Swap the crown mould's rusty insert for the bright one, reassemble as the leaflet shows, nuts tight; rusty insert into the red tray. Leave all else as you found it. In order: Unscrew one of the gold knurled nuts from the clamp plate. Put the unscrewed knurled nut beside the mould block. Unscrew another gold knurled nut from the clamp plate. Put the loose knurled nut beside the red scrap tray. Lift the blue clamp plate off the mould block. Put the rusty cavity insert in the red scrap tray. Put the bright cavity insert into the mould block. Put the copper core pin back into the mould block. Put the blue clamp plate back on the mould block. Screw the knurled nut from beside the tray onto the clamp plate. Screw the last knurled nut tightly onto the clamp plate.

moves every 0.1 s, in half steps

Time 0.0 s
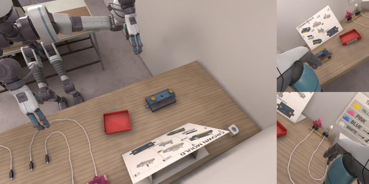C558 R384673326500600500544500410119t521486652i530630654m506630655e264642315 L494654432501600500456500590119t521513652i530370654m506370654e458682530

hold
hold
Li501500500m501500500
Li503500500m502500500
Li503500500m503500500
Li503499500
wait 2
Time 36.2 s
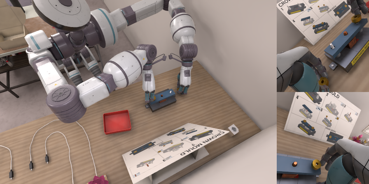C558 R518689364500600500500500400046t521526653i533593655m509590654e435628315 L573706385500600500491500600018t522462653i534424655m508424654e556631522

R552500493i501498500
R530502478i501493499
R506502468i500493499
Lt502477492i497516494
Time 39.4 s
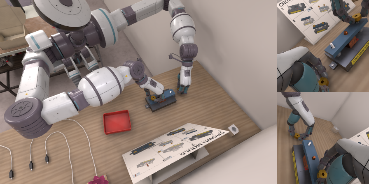C558 R525689359499600499597500476020t522536653i534576654m510577655e406626299 L573706386500600500491500600018t521462653i533424654m508424654e556631522

R500498498504444499500
R500498500502460500500
R500498500502480500500
R500500500502494500500
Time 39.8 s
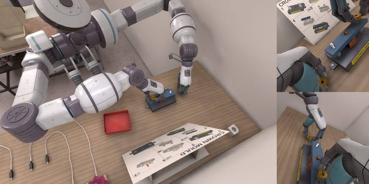C558 R525688359500600499600500500020t522536653i534576654m510577655e401631297 L573706385500600500491500600018t521462653i533424654m508424654e556632522

Rt501522493i498490496
Rt501516496i499493498m499490496
R500498500 Lt502486496i499509497m500506497
R500496500 Lt500498500i500502500m500501500
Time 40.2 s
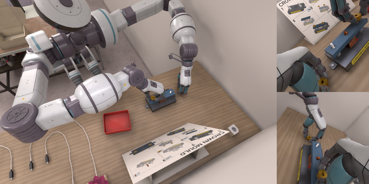C558 R525688359500600500600500500020t522536653i534576654m509577655e401631296 L573706385500600500491500600018t521463653i534424654m508424654e556631522

R500492500 L500504500t500501500i500499500m500499500
R500488500
R498484500500502500500 Lt500501500i499499500m500499500
R494478499500508500500 Lt500501500i499499500m500499500
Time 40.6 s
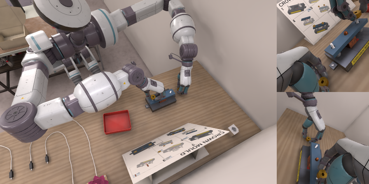C558 R524685359500600500600500499020t522536653i534576654m509576655e401630297 L573706385500600500491500600021t521464653i534422655m508422655e556631522

R483480496500518500500e486472501 L500500500t500505500i499496500m500496500
R465490492500534500500t501518495m499489496e477470499 L500490500t500509500i500490500m500490500
R450500488500548500500t501521494i498491497m499488495e475472500 L500472500t501513500i500486499m501486499
R437510485500560500500t501523493i498490497m499487494e478472501 L500448502t500511500i500488500m501488500
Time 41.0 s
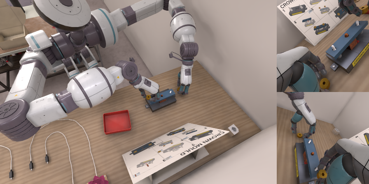C558 R516684357500600500596500471020t522536653i534576654m509576655e397625297 L573702386500600500491500600044t521474653i533411654m509410654e555631523

R433510486500566500500t502525492i498489496m499486494e484470504 L498422499t500510500i500490500m501490500
R431522486498568500500e497478505 L490404494500496500500t500508500i500492500m500492500
R439542486499560502500e509496504 L471414480502490500500t500505500m500495500
R463568491499536502500e519518502 L436452456502480500500
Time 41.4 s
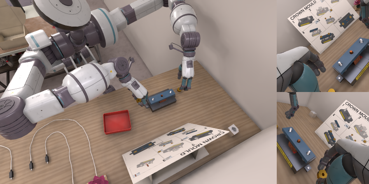C558 R503690355501600501574500432019t522536653i533575654m508576655e394621297 L569684383500600499485501599062t521483653i533401654m509401654e554625523

R484586494499516502500e522536497 L409490438502472500500
R495576497e520534497 L399504432502470500500
R498556499 L405506439500472500500
R499534502 L418506450498476500500
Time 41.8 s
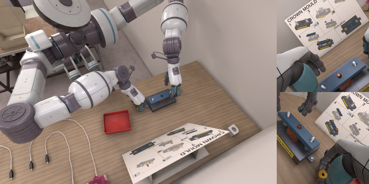C558 R502704354500600500571500430019t522536653i533575654m508576655e398629296 L551685371500600501467500594062t521483653i533401654m509401654e553605508

R500518502 L437504462498482500500
L461502475498488500500
L478502485500492500500
hold
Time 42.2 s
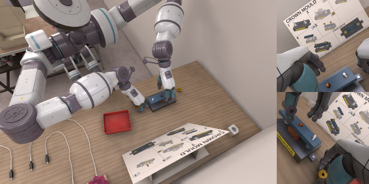C558 R502706354500600500571500430019t522536653i533575654m508576655e398630296 L541685365500600500457500590062t521483653i533401654m509401654e551596497

R500502500
hold
hold
Rt500515496i499494498m500492496 L500508500t500496500i500502500m500502500
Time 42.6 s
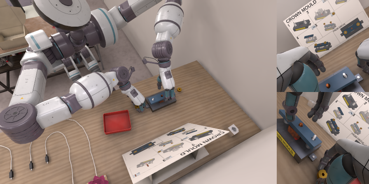C558 R502706354500600500571500430019t522536653i533575654m508576655e398630296 L541685364500600500457500590062t521483653i533401654m509401654e551596497

R500504500t500503500i500499500m500498500 L500518500t500493500i500505500m500505500
Rt500499500i500501500m500501500 L500526500
L500528500t500496500i500504500m500505500
Rt500499500i500501500m500501500 L500528500t500497500i500504500m500504500
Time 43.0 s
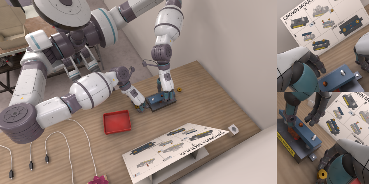C558 R502706354500600500571500430023t522534653i534577654m509578655e398630296 L540691364500600500457500590050t521477653i533406654m509407654e552598496

R500502500t500499500m500501500 L500524500t500497500i500504500m500504500
R500494500t500496500i500504500m500504500 L500516500t500497500i500504500m500504500
R500480500t500492500i500510500m500510500 L500510500t500497500i500504500m500504500
R500456500t500490500i500513500m500513499e493474504 Lt500497500i500504500m500504500
